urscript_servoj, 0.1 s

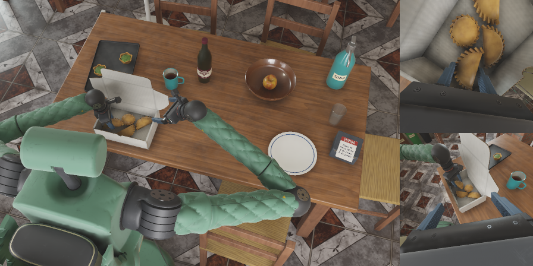R joints 45 55 -52 136 -106 54 -3, 584 -75 307, 25 75 -61, 95 -31 0, 110. L joints 30 50 -50 120 -125 86 -8, 606 216 46, 7 -15 -99, -89 -46 0, 50. Torso joints 741. Base. Camera -309 -484 1809, 48 13 -87, 27 -96 0
servoj([0.7833, 0.9653, -0.8993, 2.3659, -1.8438, 0.9381, -0.0560]) # right
rq_move(0) # right
servoj([0.5168, 0.8752, -0.8801, 2.1026, -2.1746, 1.5077, -0.1347]) # left
rq_move(138) # left
set_torso([0.741])
set_base([0.000, 0.000, 0.0000])

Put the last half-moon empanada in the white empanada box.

servoj([0.5013, 0.8704, -0.8913, 2.0828, -2.1970, 1.4811, -0.1442]) # left
rq_move(143) # left
set_base([0.000, 0.000, 0.0001])
